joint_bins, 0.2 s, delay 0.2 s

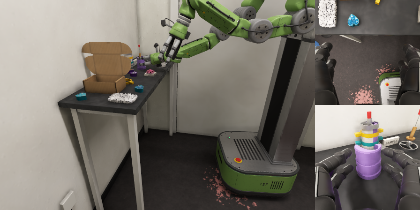R joints -24 33 17 24 76 62 -5, 779 -102 860, 85 -49 -21, -50 -87 -1, 57, tips 18 -36 147, 18 37 147, -18 40 147, -18 -38 147. L joints 6 -12 79 54 140 118 -145, 599 252 950, 42 5 -91, -14 -98 -11, 126, tips 18 74 147, 18 -74 147, -18 -74 147, -18 74 147. Torso joints 664. Base. Camera 550 1110 1115, 11 -90 -43, -99 -11 -3

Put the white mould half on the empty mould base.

132 93 178 152 199 137 98 48 128 132 128 128 125 128 128 122 128 128 131 128 128 128 128 128 128 128 128 255 128 128 128 128 128 128 128 128 128 128 128 128 128 128 128 128
